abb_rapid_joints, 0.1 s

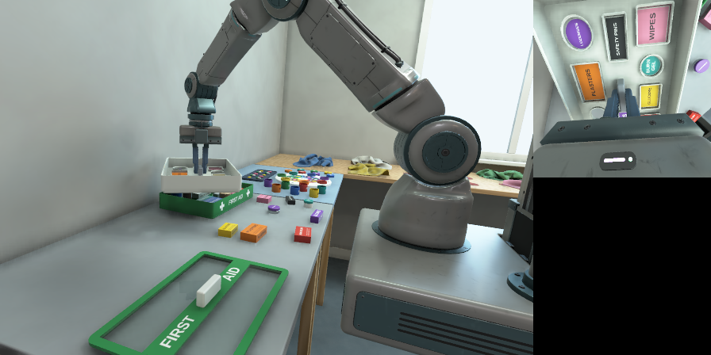R joints -8 41 -30 89 23 57 26, 610 -120 936, 0 0 -100, -82 -58 0, 12. Torso joints 506. Base. Camera 155 599 1097, 33 -92 -20, -94 -35 6
MoveAbsJ [-8.0,40.6,-30.3,89.2,23.1,56.8,25.5], vmax, fine, tool0;
g_MoveTo 11.5;
Set_torso [506.3];
Set_base [0.0,0.0,0.0];

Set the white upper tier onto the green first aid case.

MoveAbsJ [-5.6,43.4,-32.8,84.9,25.7,59.6,34.0], vmax, fine, tool0;
g_MoveTo 6.6;
